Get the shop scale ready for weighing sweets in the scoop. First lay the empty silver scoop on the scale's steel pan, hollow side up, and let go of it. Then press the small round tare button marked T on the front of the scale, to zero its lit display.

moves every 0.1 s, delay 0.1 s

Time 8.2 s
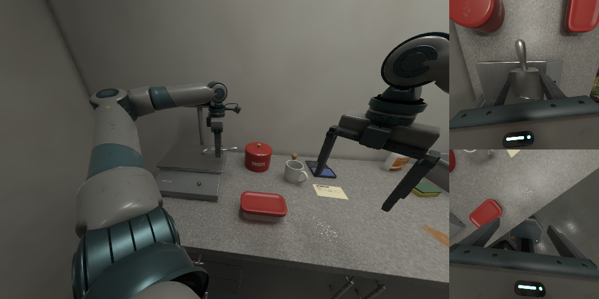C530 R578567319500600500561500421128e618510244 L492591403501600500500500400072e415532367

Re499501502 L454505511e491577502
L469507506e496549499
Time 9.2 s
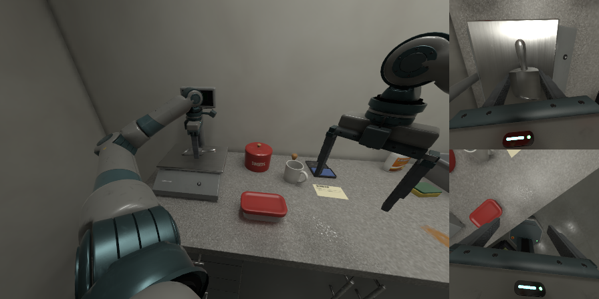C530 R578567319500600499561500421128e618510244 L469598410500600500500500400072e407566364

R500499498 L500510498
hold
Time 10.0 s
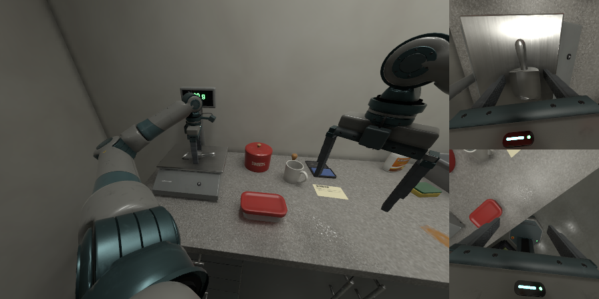C530 R578567319500600499561500421128e618510244 L468603410500600500500500400104e406569363

hold
hold
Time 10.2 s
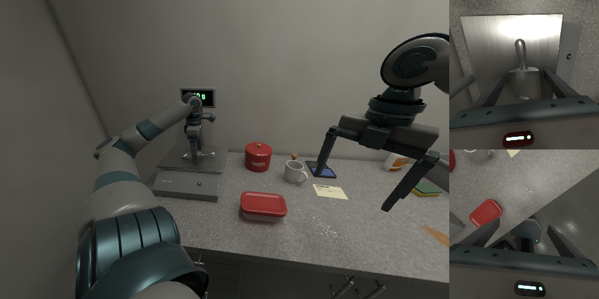C530 R578567319500600499561500421128e618510244 L468603410500600500500500400104e406569363

L500492499
L500486499
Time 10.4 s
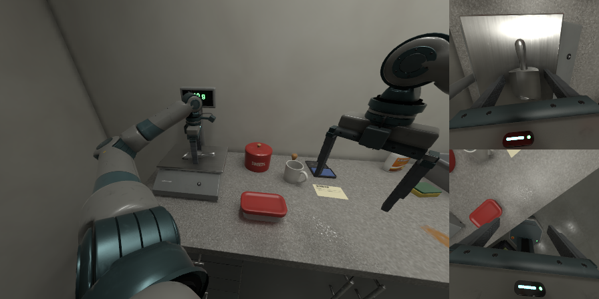C530 R578567319500600499561500421128e618510244 L468603410500600500500500400104e406569363

L500482499
L500483498
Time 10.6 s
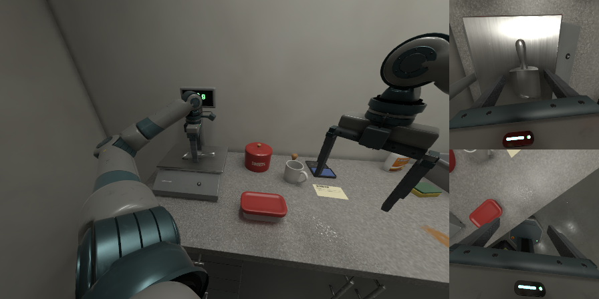C530 R578567319500600499561500421128e618510244 L468600410500600500500500400104e406568364

L500484498
L500484498e499485501
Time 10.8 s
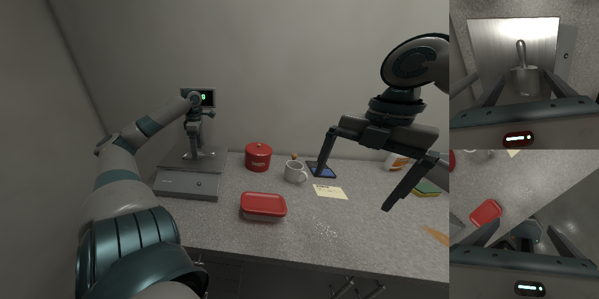C530 R578567319500600499561500421128e618510244 L468597410500600500500500400104e406566364

L499483498e499483501
L499483498e499482501
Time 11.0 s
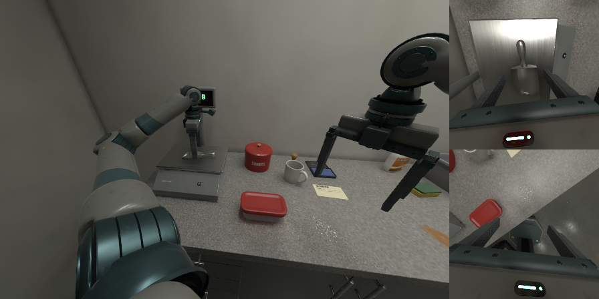C530 R578567319500600499561500421128e618510244 L468595410500600500500500400104e406564364

Re498500503 L500484497e500484501
L501486495e500487501
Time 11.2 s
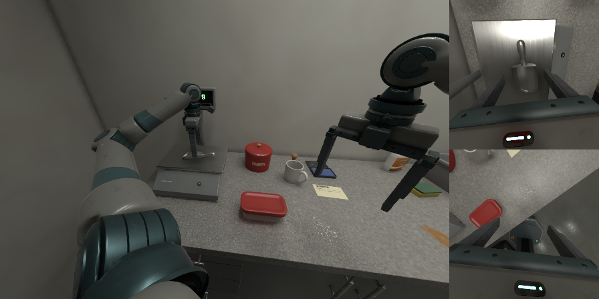C530 R578567319500600499561500421128e618510244 L468592410500600500500500400104e406562364

Re498501502 L501489492e498490499
L501490489e497493499
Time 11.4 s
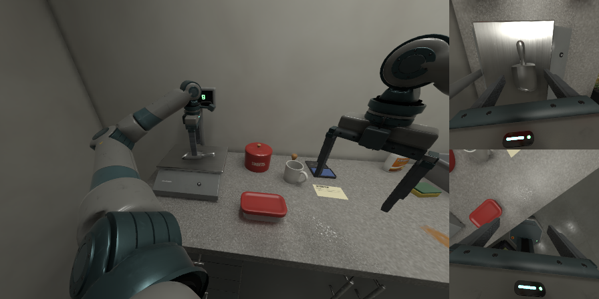C530 R578567319500600499561499421128e618510244 L468590410500600500500500400104e406559364

Re498501502 L501492487500501500500e496493497
L501492487e496495497
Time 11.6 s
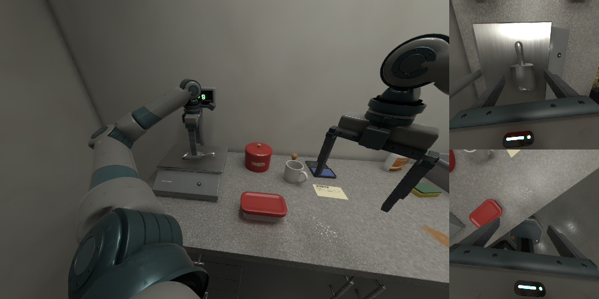C530 R578567319500600499561499421128e618510244 L468589408500600500500500400104e406558364

L501495489501501499500e498497498
L501496491e498499498
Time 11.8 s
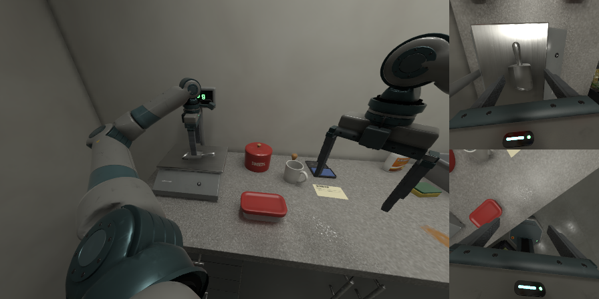C530 R578567319500600499561500421128e618509244 L469588406500600500499500400104e405557363

Le500500499
L500498497
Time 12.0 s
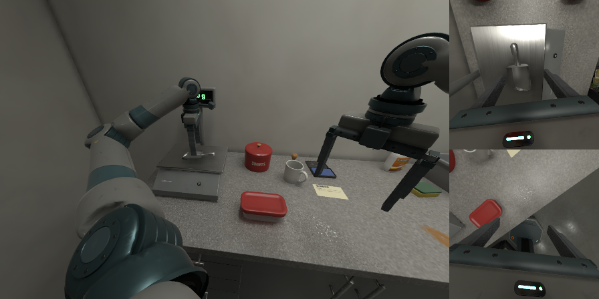C530 R578567319500600499561500421128e618509244 L469587405500600501499501400104e404557363

hold
hold
L500499493
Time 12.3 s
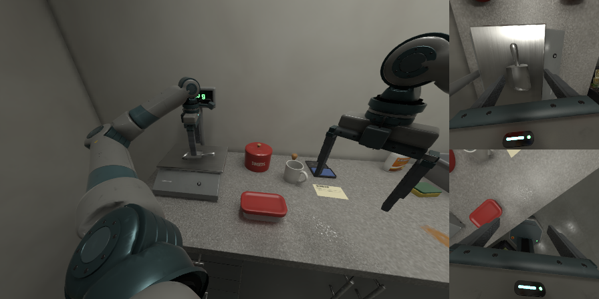C530 R578567319500600499561500421128e618509244 L469587405501600501499501400104e404557363

L501500485501502500460
L503501470502504500460
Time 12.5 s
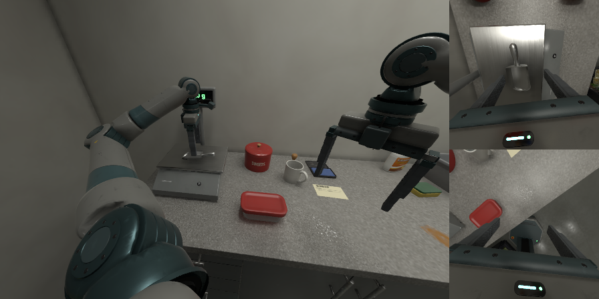C530 R578567319500600499561500421128e618509244 L469587404501600501499501400098e404557363

L504501457504506500460
L505502445505507500460
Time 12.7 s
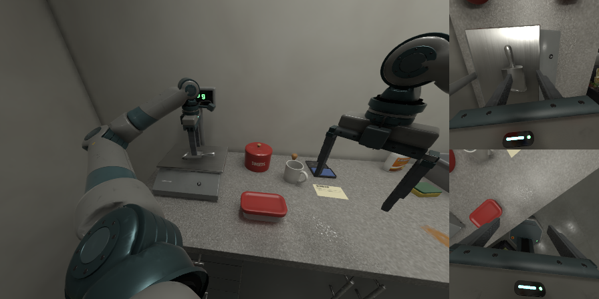C530 R578567319500600499561500421128e618509244 L470588399501600503496503400064e403558362

L506505439505507500460
L507510437503506500460
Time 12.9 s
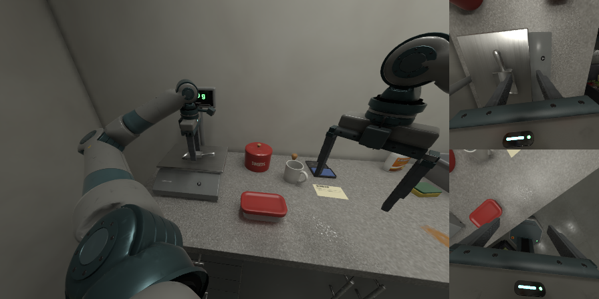C530 R578567319500600499561500421128e618509244 L470588389501600507492507401064e400560360

L506517439501504500460e492515492
L505527448500502500472e492518492
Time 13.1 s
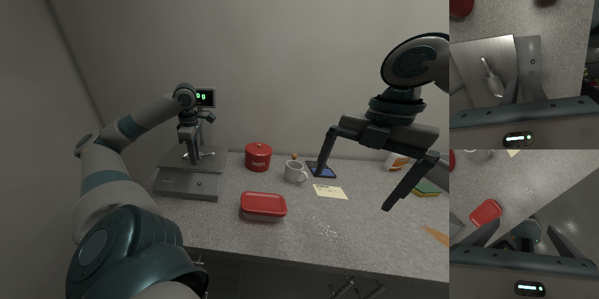C530 R578567319500600499561500421128e618509244 L472590379501600509489509401024e398561358

L504534459e494519492
L503532474
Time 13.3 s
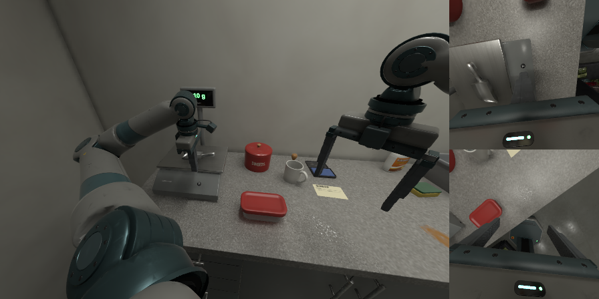C530 R578567319500600499561500421128e618509244 L473595370501599510488510401000e397564357

L501524486
L500513494
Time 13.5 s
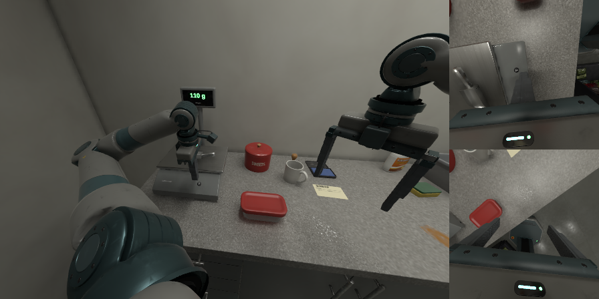C530 R578567319500600499561500421128e618509244 L473601366500600510488510401000e396567355

hold
hold
